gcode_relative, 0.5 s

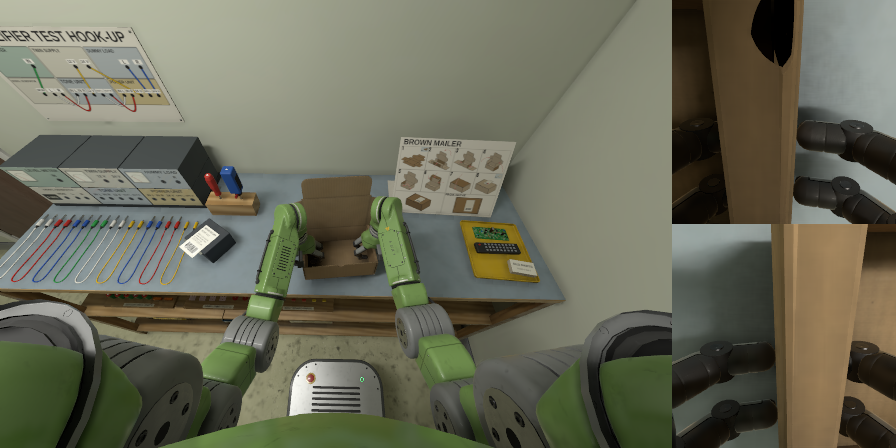R 510 -113 25, -1 8 -100, -11 99 8, 14, tips 19 -12 129, 18 18 128, -18 16 131, -18 -12 127. L 484 113 26, 1 -8 -100, -11 99 -8, 20, tips 18 14 127, 18 -22 127, -18 -18 128, -18 13 127. Base. Camera 107 1 778, 58 1 -81, 2 -100 0

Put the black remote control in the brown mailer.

T1 G91 G1 X-20.0 Y-16.1 Z94.5 A-2.0 B-0.3 C-0.1 S34.5
T1 M100 (thumb) -1.1 -8.6 0.9
T1 M100 (index) 0.0 3.7 2.4
T1 M100 (middle) 0.0 5.6 -0.2
T1 M100 (ring) 0.0 -11.2 3.1
T2 G91 G1 X-9.9 Y27.8 Z94.6 A0.4 B-0.5 C-1.5 S34.6
T2 M100 (thumb) 0.0 6.7 2.3
T2 M100 (index) 0.0 0.7 2.9
T2 M100 (middle) 0.0 -2.8 1.8
T2 M100 (ring) 0.0 6.6 3.6
